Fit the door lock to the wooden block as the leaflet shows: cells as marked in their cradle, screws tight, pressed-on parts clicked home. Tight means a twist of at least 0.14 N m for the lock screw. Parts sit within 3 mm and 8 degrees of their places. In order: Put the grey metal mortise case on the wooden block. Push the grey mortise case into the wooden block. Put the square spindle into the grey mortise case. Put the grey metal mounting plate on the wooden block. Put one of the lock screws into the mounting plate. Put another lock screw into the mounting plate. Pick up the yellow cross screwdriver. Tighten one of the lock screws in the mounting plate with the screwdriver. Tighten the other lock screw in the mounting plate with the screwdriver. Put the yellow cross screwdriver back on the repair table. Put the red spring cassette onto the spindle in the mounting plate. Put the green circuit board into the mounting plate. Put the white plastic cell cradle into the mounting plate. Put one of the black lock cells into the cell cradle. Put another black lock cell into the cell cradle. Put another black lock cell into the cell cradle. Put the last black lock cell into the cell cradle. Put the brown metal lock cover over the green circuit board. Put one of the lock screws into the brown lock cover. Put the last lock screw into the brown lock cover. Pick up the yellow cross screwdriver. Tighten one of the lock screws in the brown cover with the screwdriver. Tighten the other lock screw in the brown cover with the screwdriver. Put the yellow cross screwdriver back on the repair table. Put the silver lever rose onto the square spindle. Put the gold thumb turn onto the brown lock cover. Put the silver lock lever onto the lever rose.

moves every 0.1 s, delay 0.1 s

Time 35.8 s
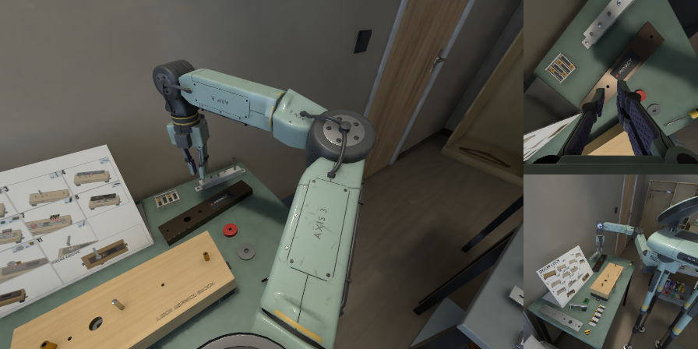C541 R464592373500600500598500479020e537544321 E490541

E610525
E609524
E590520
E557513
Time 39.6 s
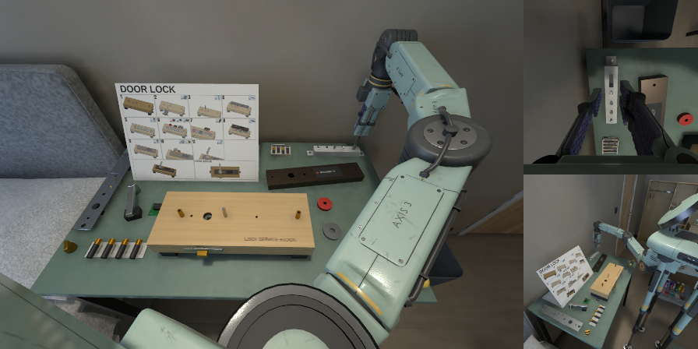C548 R585606399500600500497500400024e569555310 E522548

R501518499
R500510500
hold
hold
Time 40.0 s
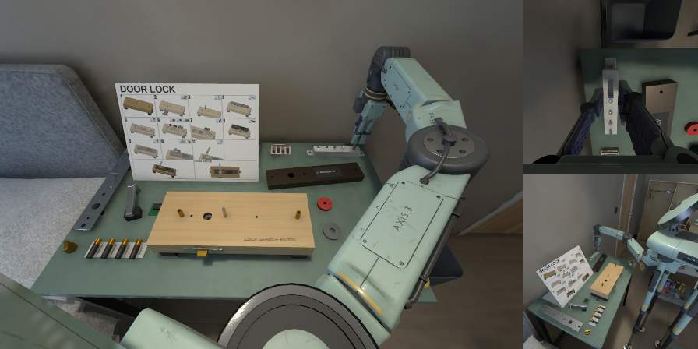C548 R585612399500600500497500400024e570558310 E522548

R500499500500500500476
hold
R500500500
hold
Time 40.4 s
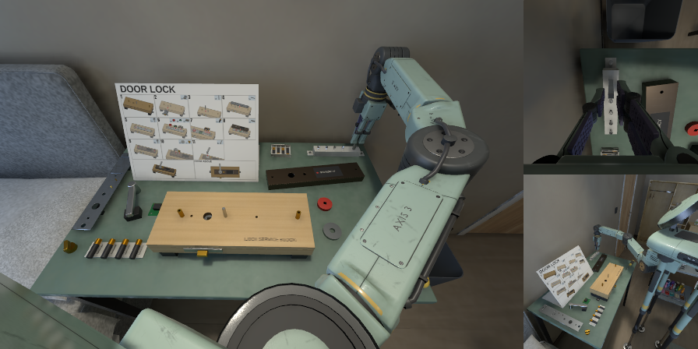C548 R585612399500600500497500400012e570558310 E522548

hold
hold
hold
hold
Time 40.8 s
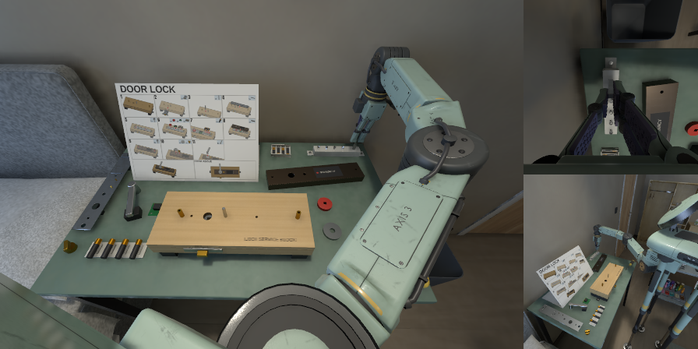C548 R585612399500600500497500400007e570558310 E522548

hold
hold
R500491500
R499479499
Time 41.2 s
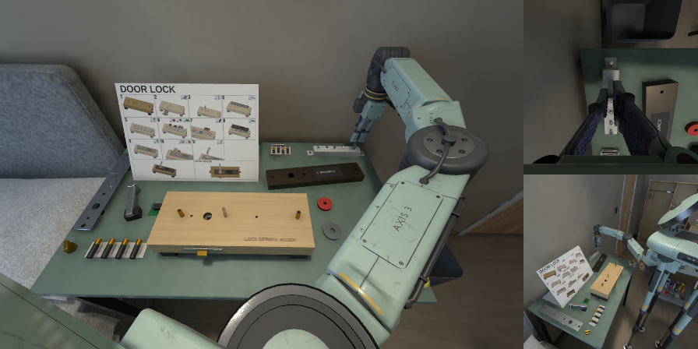C548 R585611398500600500497500400007e570557310 E522548

R497465498
R493455496
R483454488
R472460480
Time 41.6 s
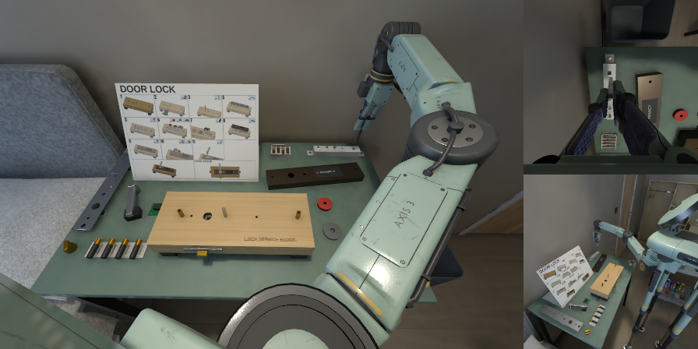C548 R581594396500600500497500400007e569548308 E522548

R461474472
R453487467500499501500
R450495465499493501500
R448497464499487501500
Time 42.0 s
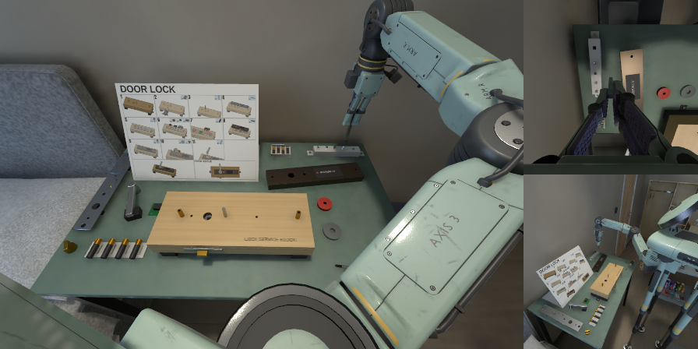C548 R562586383501600501501501400007e575539294 E522548

R448498464499478501500
R448499464498470501500e511507488
R448499464498462501500e511517496
R451499466499458501500e507515500
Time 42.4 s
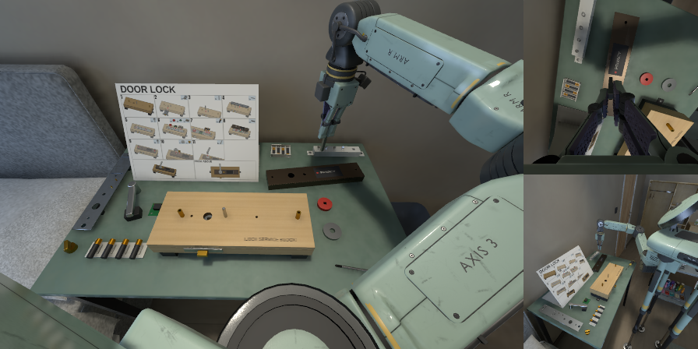C548 R540585368501600500542500409007e580540288 E522548

R452499467499454501500e504511502
R455498469499453501500e500505505
R456498470498452501500e497502507
R455499469499451500500
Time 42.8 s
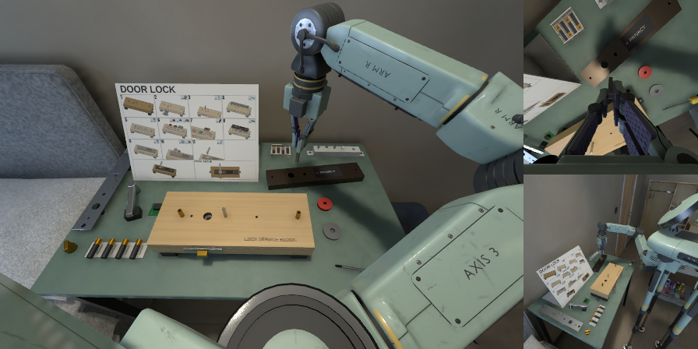C548 R518584352501600500594499465007e580542289 E522548

R456499470499451500500
R456499470499451501500
R456499470498451501500
R457498470499452500500
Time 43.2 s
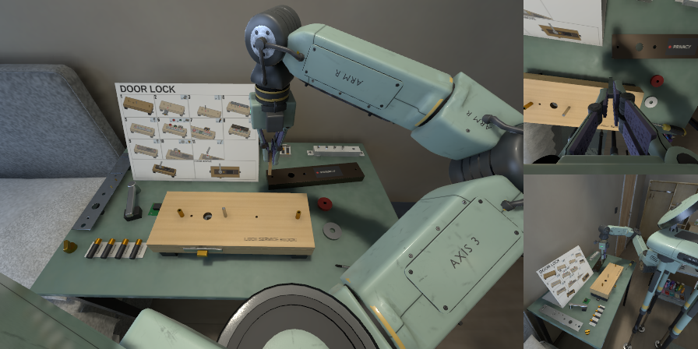C548 R499584339501600500593499537007e576545297 E522548

R457498471499452500500e481503526
R456499470499451501500e477503528
R457499470499452501500e475495524
R458500471499453500500e473491522
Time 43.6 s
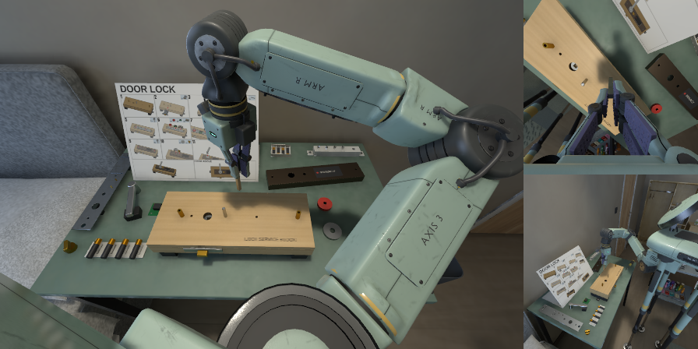C548 R483583328502600500553499585007e567545308 E522548

R461504474499458500500e471498525
R468508479499465501500e475507524
R481513487499479501500e485510516
R493516495500492501500
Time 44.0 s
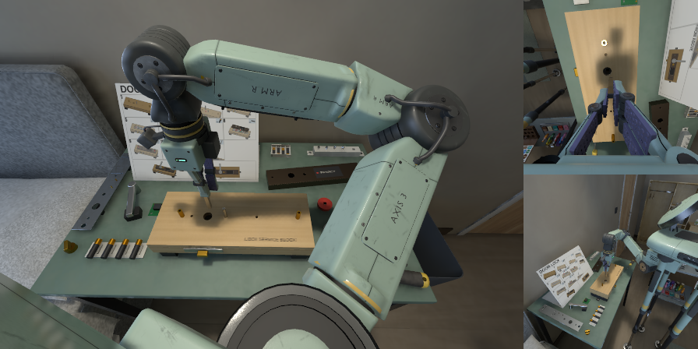C548 R469587319502600500504500600007e557546317 E522548

R498511499
hold
hold
hold
R500500500
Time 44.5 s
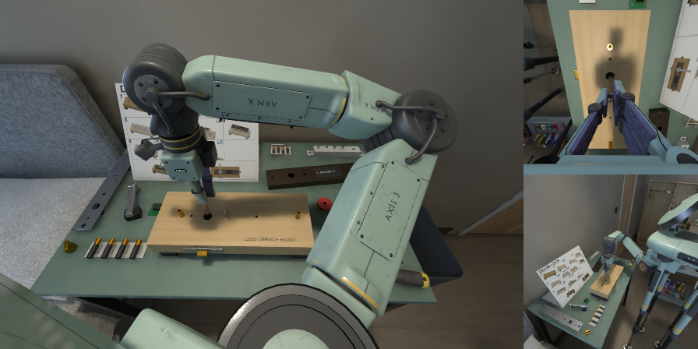C548 R469589319501600500503500600007e557548318 E522548

R499501499
R499503499
R500504500
R500505500499500500500
R500505500
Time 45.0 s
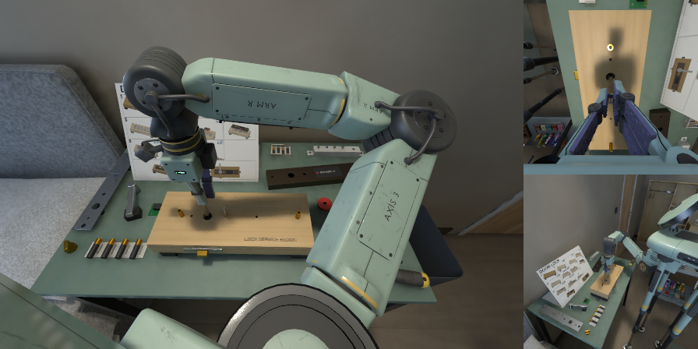C548 R469591319501600500503500600007e557549318 E522548

R500505500
R500505500
R500505500
R500505500
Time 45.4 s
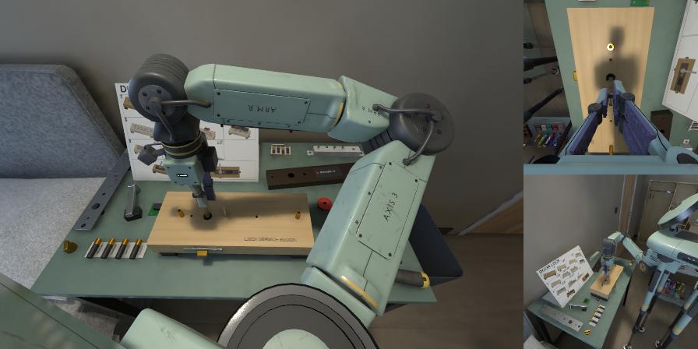C548 R469593319501600500503500600007e557550319 E522548

R500505500
R500505500
R500505500
R500505500
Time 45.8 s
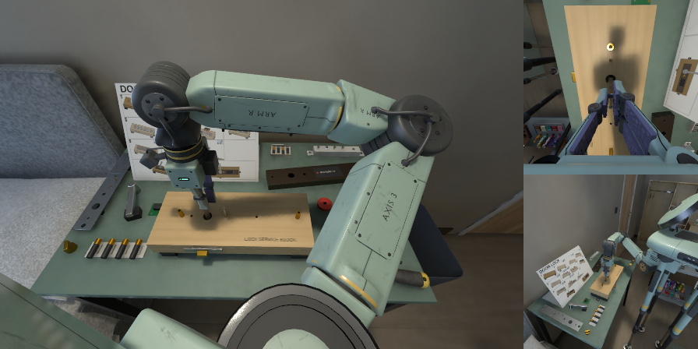C548 R469595319501600500503500600007e557551319 E522548

R500505500
R500505500
R500505500
R500505500
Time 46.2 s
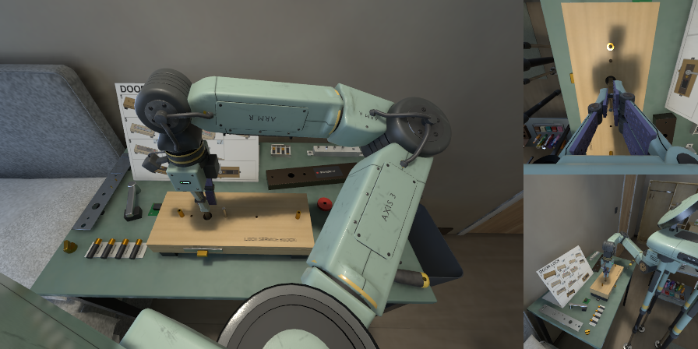C548 R469598319501600500503500600007e557552319 E522548

R500505500
R500505500
R500505500
R500505500
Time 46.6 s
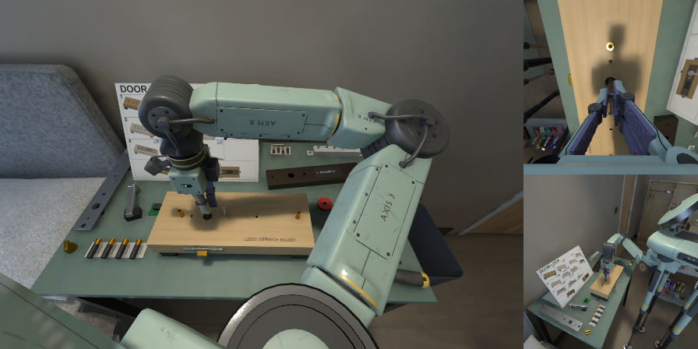C548 R469600319501600500503500600007e557553319 E522548

R500500500
hold
hold
hold
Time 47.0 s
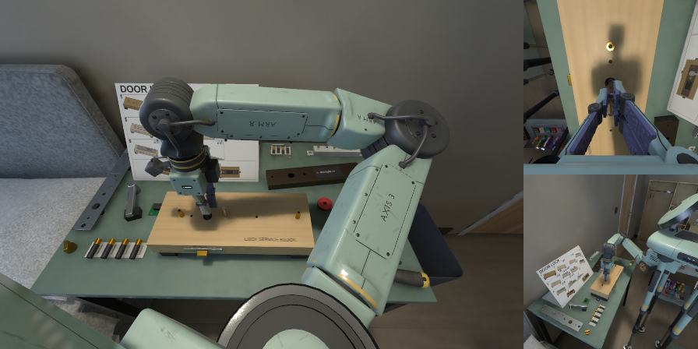C548 R469600319501600500503500600007e557552319 E522548

hold
hold
R500500500500500500513
hold
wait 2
